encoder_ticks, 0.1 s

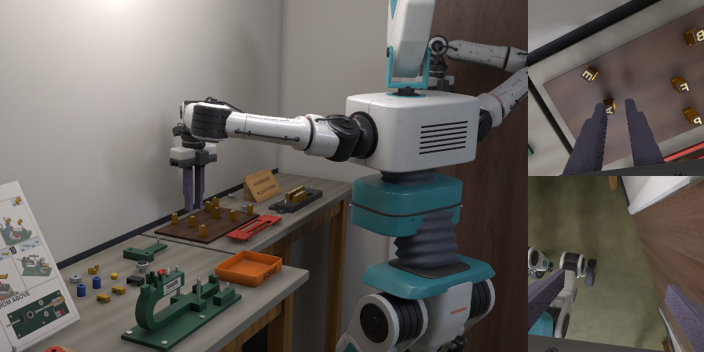R joints 10 115 20 125 -52 98 -139, 280 -340 241, 0 0 -100, 0 -100 0, 128. L joints 119 72 -121 100 -82 84 36, 434 416 68, 0 -1 -100, 18 -98 1, 24. Torso joints 333. Base. Camera -1238 1365 632, 79 -56 -24, -57 -82 2
2159,3354,2276,3474,1454,3163,461,128,3397,2862,667,3188,1116,3006,2462,24,333,0,0,2048

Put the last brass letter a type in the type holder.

2158,3354,2276,3474,1454,3163,461,128,3389,2868,664,3175,1110,3005,2461,24,333,0,0,2048
